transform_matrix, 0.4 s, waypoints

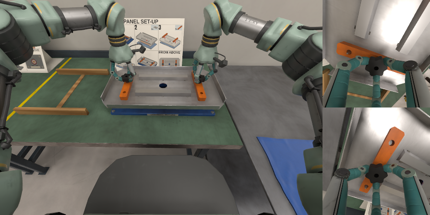R 588 -178 959, 0 0 -100, 7 100 0, 34, tips 0 -25 145, 22 12 145, -22 12 145. L 593 162 959, 0 0 -100, -64 -77 0, 34, tips 0 25 144, 22 -12 145, -22 -12 145. Base. Head 0 48. Camera 108 0 1295, 66 0 -75, 0 -100 0
right matrix: -0.997 0.072 -0.001 0.588 0.072 0.997 -0.004 -0.178 0.001 -0.004 -1.000 0.959; gripper: 0.034; thumb: 0.000 -0.025 0.145; index: 0.022 0.012 0.145; middle: -0.022 0.012 0.145
left matrix: 0.767 -0.642 -0.001 0.593 -0.642 -0.767 0.003 0.162 -0.003 -0.002 -1.000 0.959; gripper: 0.034; thumb: 0.000 0.025 0.144; index: 0.022 -0.012 0.145; middle: -0.022 -0.012 0.145
base: 0.000 0.000 0.000
head: 0.002 0.839

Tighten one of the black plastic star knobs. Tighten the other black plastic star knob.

right matrix: -0.737 0.676 0.000 0.588 0.676 0.737 -0.004 -0.178 -0.003 -0.003 -1.000 0.960; thumb: 0.000 -0.027 0.145; index: 0.023 0.013 0.145; middle: -0.024 0.013 0.145
left matrix: 0.198 -0.980 0.000 0.593 -0.980 -0.198 0.004 0.162 -0.004 -0.001 -1.000 0.962; gripper: 0.035; thumb: 0.000 0.027 0.145; index: 0.024 -0.013 0.145; middle: -0.023 -0.013 0.145
base: 0.000 0.000 0.001
